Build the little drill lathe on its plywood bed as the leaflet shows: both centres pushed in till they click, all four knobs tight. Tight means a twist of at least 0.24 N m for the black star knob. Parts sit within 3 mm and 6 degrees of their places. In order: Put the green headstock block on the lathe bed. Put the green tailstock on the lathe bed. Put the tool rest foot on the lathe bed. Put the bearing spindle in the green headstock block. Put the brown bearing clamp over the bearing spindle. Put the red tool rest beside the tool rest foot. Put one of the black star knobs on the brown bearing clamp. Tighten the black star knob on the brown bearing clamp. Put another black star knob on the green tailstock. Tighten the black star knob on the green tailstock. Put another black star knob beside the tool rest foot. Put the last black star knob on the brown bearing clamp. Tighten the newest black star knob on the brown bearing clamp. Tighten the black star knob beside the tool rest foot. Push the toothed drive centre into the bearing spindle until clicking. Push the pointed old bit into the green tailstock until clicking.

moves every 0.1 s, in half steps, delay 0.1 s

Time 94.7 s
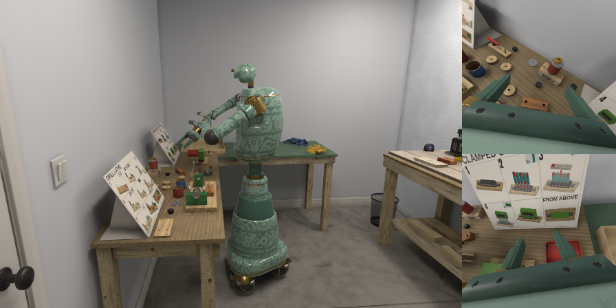C514 R424605847426564479473500596058e521540895 L420604730428557460452500588110e474582682

B501495500
hold
hold
hold
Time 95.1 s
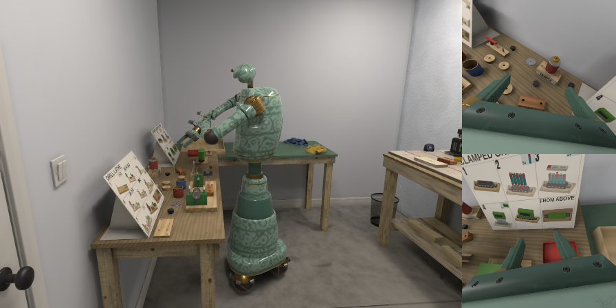C514 R424605849426564479473500596058e521540896 L419604732428557460452500588110e474582684

hold
hold
hold
L502546501
L503594502
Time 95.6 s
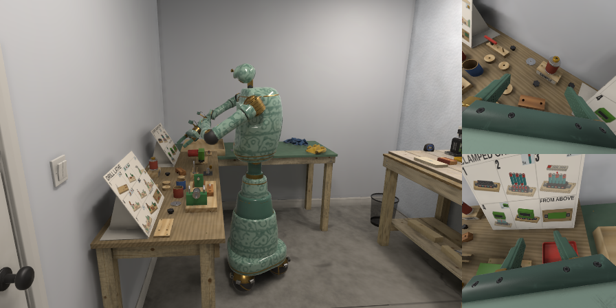C514 R424605849426564479473500596058e521540896 L419605732428557460452500588110e474582683

L502614504
L504614505
L504614505e507514519
L505606503503502499500e507514522
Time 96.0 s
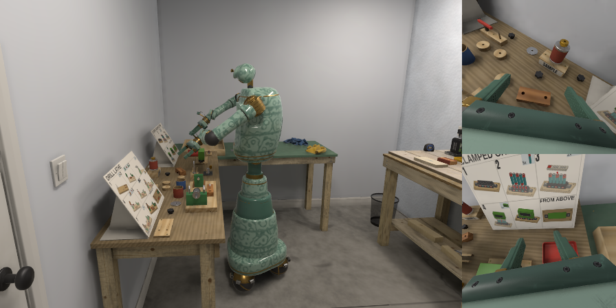C514 R424605849426564479473500596058e521540896 L419629733428556459451501587110e476585686

L503566502e504510515
hold
L502502501
hold
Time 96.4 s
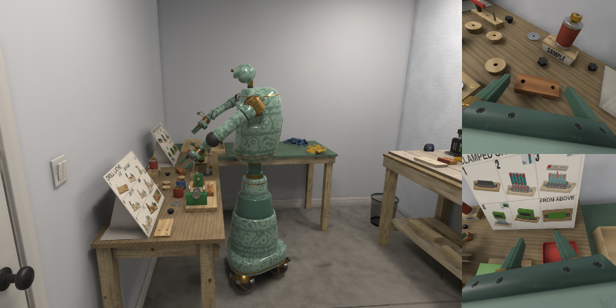C514 R424605849426564479473500596058e521540896 L420640733428557460452500588110e476586688

L500502500
L495514497
L489526495
L487528494
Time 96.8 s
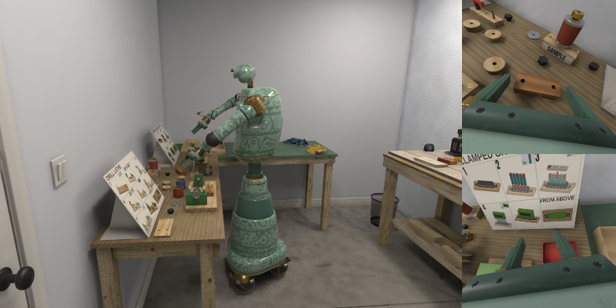C514 R424605849426564479473500596058e521540896 L418643733428557461452500588110e476587689

L487526494
L488526492
L490524493
L495516497
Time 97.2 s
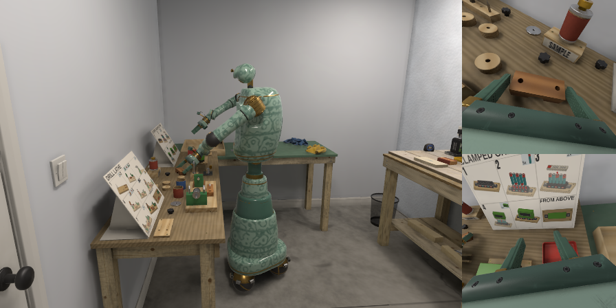C514 R424605849426564479473500596058e521540896 L416649731428557461452500588110e476587691

hold
hold
L501498498500500500460
L501500498500500500460
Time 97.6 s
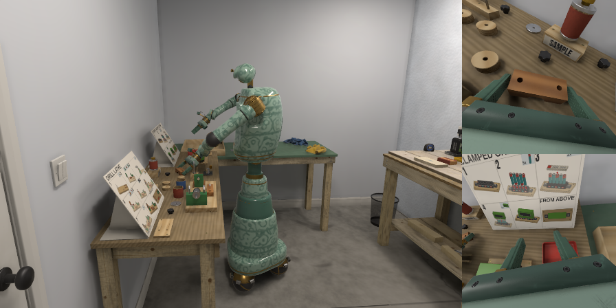C514 R424605849426564479473500596058e521540896 L415650731428557461452500588100e476587691

L500500500500500500460
L500500500500500500490
L500500500500500500490
L500500500500500500490
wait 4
L500476500
L498452496
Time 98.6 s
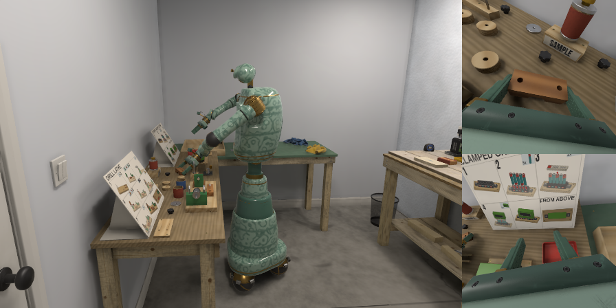C514 R424605849426564479473500596058e521540896 L416648731428557461452500588100e476587690

L490434479500496500500
L485426458500492500500e487470458
L479420442500488500500e486464449
L474418432500486500500e490464447
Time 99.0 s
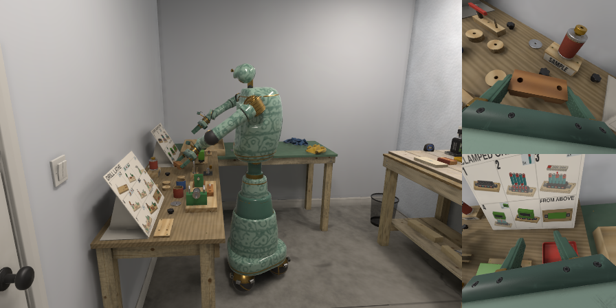C514 R424605849426564479473500596058e521540896 L413633724430557458448499586100e474581681

L472420423498486499500e495464446
L477422417497484501500e500464447
L487432409499482502500
L497444401500480500500
